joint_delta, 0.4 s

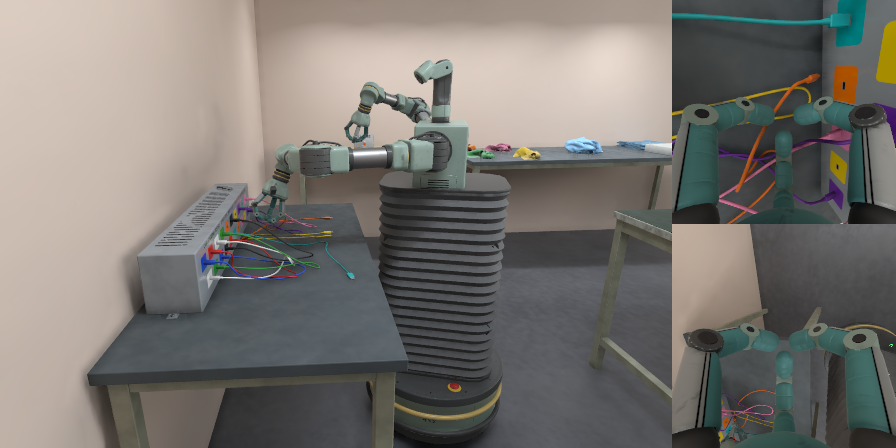R joints 142 72 -114 119 -124 118 24, 423 -412 267, 36 -13 -93, -87 31 -38, 13, tips 0 -14 132, 12 7 132, -13 8 133. L joints 91 35 -95 95 -150 110 68, 600 247 64, 31 29 -91, 66 62 42, 22, tips 0 19 133, 16 -9 133, -17 -10 133. Torso joints 278. Base. Camera 11 1543 487, 24 -92 -30, -97 -24 -2

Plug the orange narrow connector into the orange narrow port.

R500500500500500500500499t500500500i500500500m500500500 L466515504449494434466499t500500500i500500500m499500500 B500500500
